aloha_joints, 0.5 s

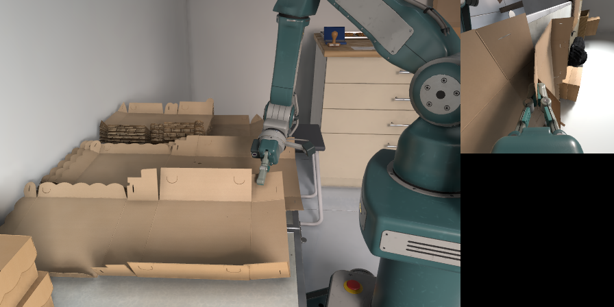R joints 25 49 124 60 64 -81, 358 13 70, -3 87 -48, 2 48 87, 0. Base. Camera 154 751 499, 32 -85 -43, -94 -35 -2
[0.443, 0.854, 2.169, 1.046, 1.123, -1.421, 0.00, 0.000, 0.000, 0.000]

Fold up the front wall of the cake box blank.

[0.446, 0.910, 2.102, 1.000, 1.208, -1.041, 0.00, 0.000, 0.000, 0.000]
